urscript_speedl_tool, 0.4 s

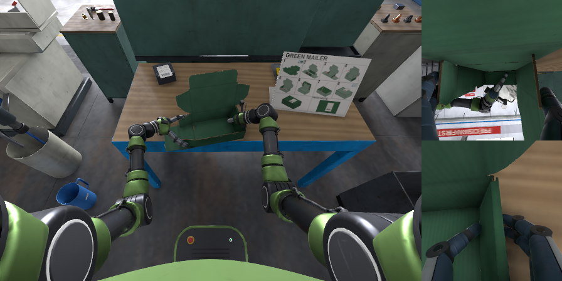R 137 749 599, -15 81 57, 98 3 22, 30, tips 0 -24 145, 12 22 148, -12 24 147. L -124 729 516, 92 39 5, -1 -11 99, 126, tips 0 85 140, 12 -84 140, -12 -84 141. Base. Head 0 58. Camera 1597, 0 85 53, 100 0 0

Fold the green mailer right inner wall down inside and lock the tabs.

speedl(in_tool([-0.001, 0.010, 0.003, 0.00, 0.01, 0.00]), a=5) # right
rq_move(203) # right
set_thumb([0.000, -0.005, 0.003]) # right
set_index([0.000, -0.008, -0.003]) # right
set_middle([0.000, -0.025, -0.002]) # right
speedl(in_tool([0.000, 0.000, 0.000, 0.00, 0.00, 0.00]), a=5) # left
rq_move(0) # left
set_thumb([0.000, 0.001, -0.003]) # left
set_index([0.000, 0.000, 0.000]) # left
set_middle([0.000, 0.000, 0.000]) # left
set_base([0.000, 0.000, 0.000])
set_head([0.00, 0.00])
